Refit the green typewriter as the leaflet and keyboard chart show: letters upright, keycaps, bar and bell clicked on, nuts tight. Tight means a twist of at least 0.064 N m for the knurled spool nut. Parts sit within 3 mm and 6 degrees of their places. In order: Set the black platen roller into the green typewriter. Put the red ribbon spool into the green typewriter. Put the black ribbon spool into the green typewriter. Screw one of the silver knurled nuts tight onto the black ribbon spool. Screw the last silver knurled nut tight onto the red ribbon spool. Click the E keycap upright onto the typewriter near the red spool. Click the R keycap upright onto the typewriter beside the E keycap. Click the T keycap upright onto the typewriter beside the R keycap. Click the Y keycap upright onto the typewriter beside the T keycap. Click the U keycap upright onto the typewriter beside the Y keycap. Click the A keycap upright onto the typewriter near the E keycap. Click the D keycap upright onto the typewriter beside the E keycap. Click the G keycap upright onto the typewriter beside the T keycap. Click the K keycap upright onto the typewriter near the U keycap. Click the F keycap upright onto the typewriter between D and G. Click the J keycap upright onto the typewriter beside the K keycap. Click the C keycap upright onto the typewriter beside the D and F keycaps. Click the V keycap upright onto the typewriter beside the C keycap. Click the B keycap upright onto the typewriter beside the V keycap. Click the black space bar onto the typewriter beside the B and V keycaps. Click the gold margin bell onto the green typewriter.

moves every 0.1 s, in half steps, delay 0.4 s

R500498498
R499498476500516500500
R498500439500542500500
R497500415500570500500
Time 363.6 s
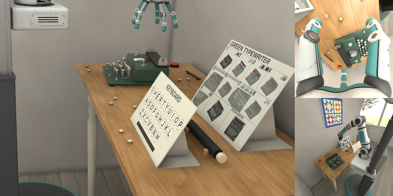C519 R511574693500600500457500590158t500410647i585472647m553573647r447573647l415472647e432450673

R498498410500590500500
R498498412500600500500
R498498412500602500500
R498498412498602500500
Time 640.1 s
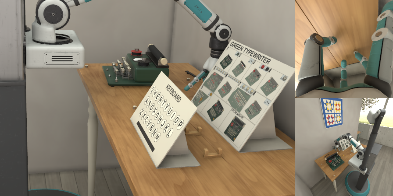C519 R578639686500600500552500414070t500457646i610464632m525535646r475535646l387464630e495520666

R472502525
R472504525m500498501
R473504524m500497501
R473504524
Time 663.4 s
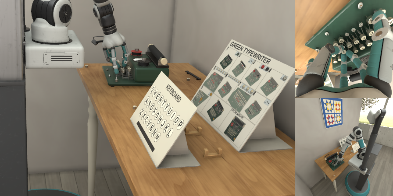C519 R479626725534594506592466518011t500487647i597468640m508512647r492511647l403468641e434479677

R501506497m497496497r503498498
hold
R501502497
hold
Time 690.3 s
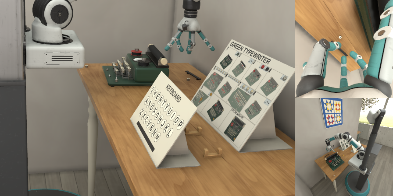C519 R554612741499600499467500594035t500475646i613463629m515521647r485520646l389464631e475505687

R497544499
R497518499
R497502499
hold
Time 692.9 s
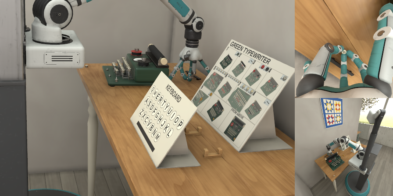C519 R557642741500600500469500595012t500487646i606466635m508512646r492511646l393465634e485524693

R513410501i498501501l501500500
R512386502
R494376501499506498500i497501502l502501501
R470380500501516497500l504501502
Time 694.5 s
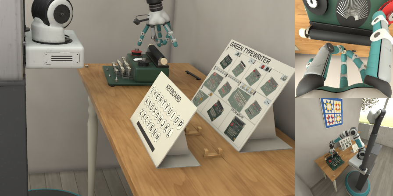C519 R522602740521598504556484582012t500487646i598469641m508512646r492511646l403468640e449483678

R416516492517544495500
R414518491517540495500
R403532491512528497500
R394550491
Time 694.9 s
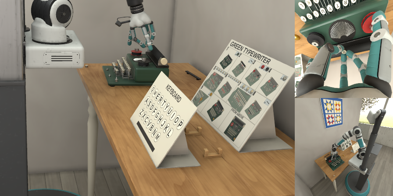C519 R503605738531595506583470546012t500487646i598469641m508512646r492511646l403468640e438479674

R409566491
R434576493
R463570494
R483554496
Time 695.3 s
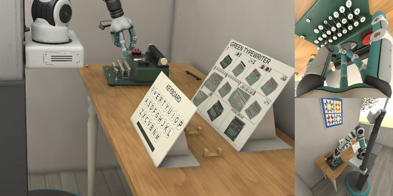C519 R483611737536593507590464522012t500487646i598469641m508512646r492511646l403468640e431476671

R497530497
R499510498
hold
hold
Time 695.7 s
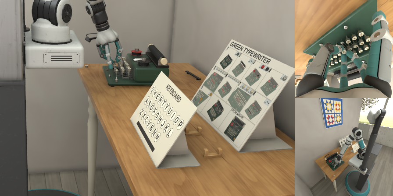C519 R471625736536593507591464522012t500487646i598469641m508512646r492511646l403468640e430480681

R501502497
R501506497
R501506497t500502499r503497498
R499506498
R499508498501500497500
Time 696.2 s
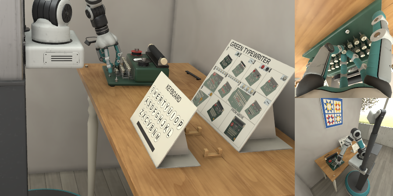C519 R470629736535593507591464522012t500487646i598469641m508512646r492511646l403468640e431481685

R499506498
R499504498
Rr501498499
hold
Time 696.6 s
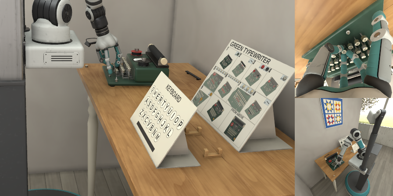C519 R470631736535593507591464522011t500487646i598469641m508511646r492511646l403468640e432482686

hold
R501500497501502502500t500501499m499499499r501499499
Rt500499500m501500500r501500500
Rm500501500r500501500
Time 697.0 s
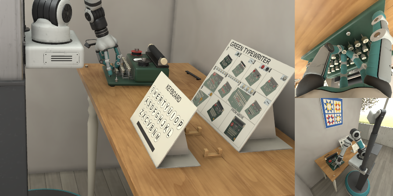C519 R470631736537593507590463522011t500487646i598469641m508511646r492511645l403468640e432483687

Rm501501500r499501500
R499500498498498501500t500499500m501502500r499502500
hold
R501500497500498500500t500498500m502503501r498503501
Rm502503501
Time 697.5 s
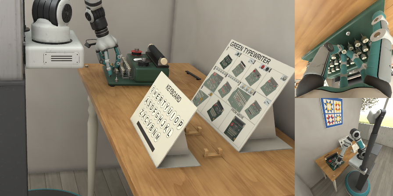C519 R470631736536593507591463521012t500485646i598469641m509511646r492511645l403468640e432483687

Rr498504501
Rm502504501r498504501
R500496500t500501500i515495488r499503502l485495489
R497478499t500504500m501503501r501500502
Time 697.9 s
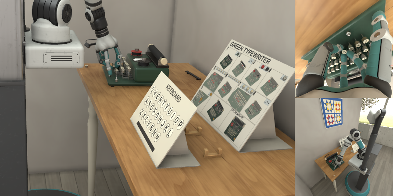C519 R470632736536593507590463522014t500484646i598469641m509512645r492511645l403468640e432483687

R494462496499500503500
R498472486498506512500t500504500r502497500l495499496
R506492478499510522500t500504500r503496500
R507500486499506518500t500502500r501497500
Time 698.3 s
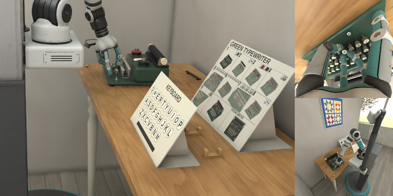C519 R470632736536593507590463522016t500483646i598469641m510513645r491512645l402468640e432483687

R504500494t500503498i499500501m498497499r502497498l501501501
Rt500501501i501500500m500500501r501499500l501500500
Rt500500501m498497501r501499501l500500499
Rm498497501r501499501l499499499
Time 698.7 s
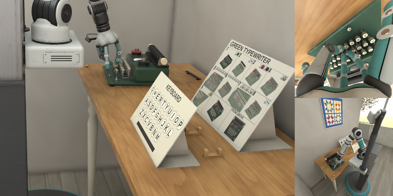C519 R470627734528596505594471519013t500488646i612464629m511515646r492511647l387463629e432480681

Rm497496500
R497502503500504500500m496495500
R495508513500510500500
R494510518500512500500m498497499
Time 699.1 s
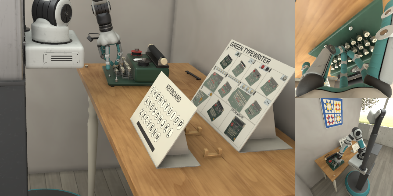C519 R470627733525597505595474519010t500490647i613464629m510514647r493509647l389464630e432480680

R497510512
R497506503
R499502498
R501502497502492499500
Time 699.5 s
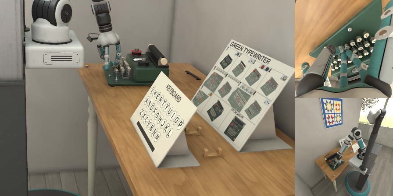C519 R470628734525597504595474515006t500490647i613464629m507510648r494508647l387463629e433481682

R500502496502480499500
R500502496500476500500m498499500r501501500
Rm498499499
R499500498r501502500
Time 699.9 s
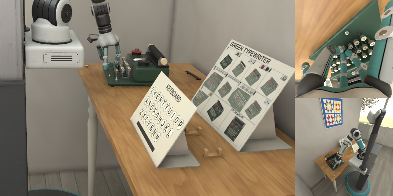C519 R469629736526597503596474513005t500490647i613464629m507509647r493507647l387463629e433482685

R498496496m498499499r502502500
R501492491500504500500m498498499r502502500
R503484481500510500500m499499500
R502484480501512502500r501500500
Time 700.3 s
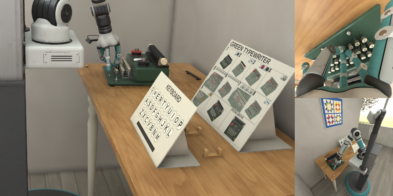C519 R469629736525596507593474524005t500490647i613464629m507509647r493507646l387463629e433481684

hold
hold
hold
hold
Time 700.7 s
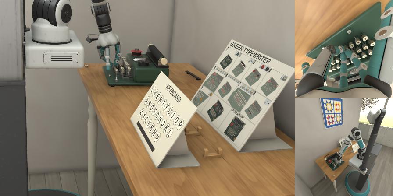C519 R469628734526597505594474521005t500490647i613464629m507509647r493508647l387463629e433480682

R499504507
R498510516
R499512513
R499508507
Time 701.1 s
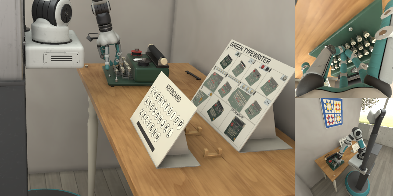C519 R470627733525597505595475518005t500490647i613464629m507508647r493508647l387463629e432480680

R498508501
R499508498
R499512498
R499514498m499499499
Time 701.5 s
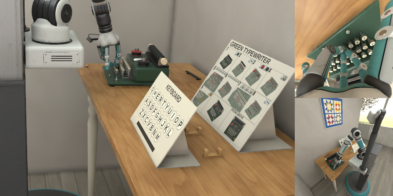C519 R469629736525597505595475518005t500490647i613464629m507508647r493508647l387463629e433481683

Rr503500500
hold
R499504498r504500500
R498494496
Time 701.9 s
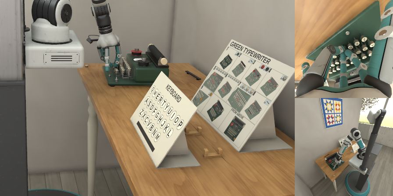C519 R470630736526597505595474518005t500490647i613464629m506508647r492508647l387463629e434482685

R503486486m499499499r505500499
R505482476m499500500r502500499
R503486481500500500500r501500499
hold
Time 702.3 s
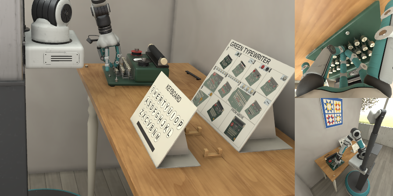C519 R469630736526596505595474518005t500490647i613464629m506509647r492508647l387463629e433482685

R499498498
Rr501500500
R497496499t500498500m499501499r500501500
R491482508500496500500t500495500m501504500r498504500
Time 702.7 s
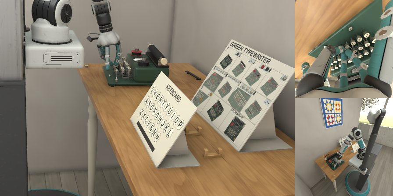C519 R470627733525597505595474519005t500490647i613464629m508508647r494508647l387463629e433480680

R477468523497490503500t500492500m504506500r496506500
R454474546492476508500t500490500m506508500r494509500
R435490567489462511500t500489500m507509500r493510500
R423506581489454515500t500489500m507510500r493510500
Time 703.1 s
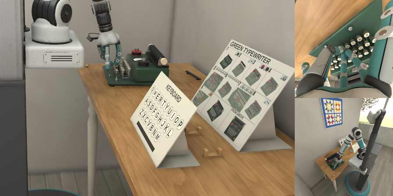C519 R470627733525597505595474519006t500490647i613464629m507509647r493509647l387463629e432480680

R421516584490452517500t500491500m506509500r494508500
R422524583490450517500
R425530578492450517500m502503500
R433538568494456518500
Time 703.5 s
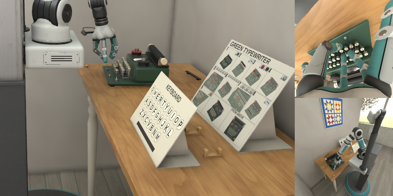C519 R461622743520598504591480536025t500479647i613464629m512516647r488516647l387463629e429480682

R447542555497464514500
R466542536499478509500
R482538519502490504500
R492522508501496502500
